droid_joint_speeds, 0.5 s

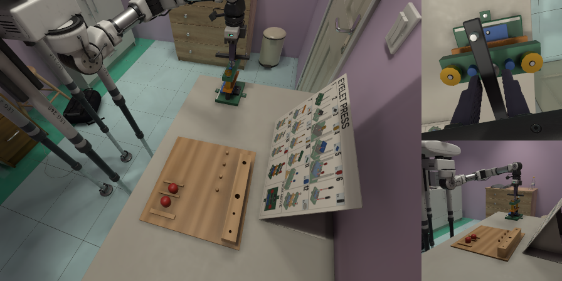R joints -72 98 79 89 82 101 162, 725 251 199, 0 1 -100, 1 100 1, 26. Torso joints 609. Base. Camera 851 -489 639, -19 56 -81, 97 26 -5

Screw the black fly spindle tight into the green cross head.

[0.01, 0.04, -0.06, 0.04, -0.07, 0.05, 0.05, 1.00, 0.000, 0.000, 0.000, 0.000]
